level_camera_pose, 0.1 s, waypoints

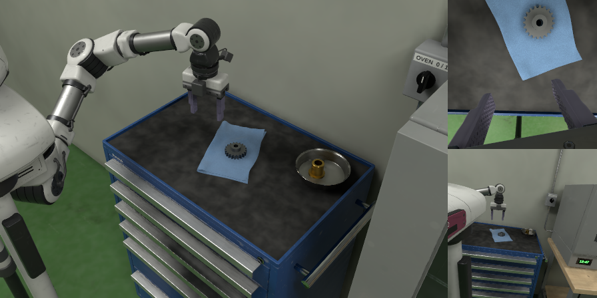R -51 723 1010, 1 100 0, 89 0 -46, 69. Camera 903, 0 65 76, 100 1 0
R487681502501600500589500454069

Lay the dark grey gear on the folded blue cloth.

done
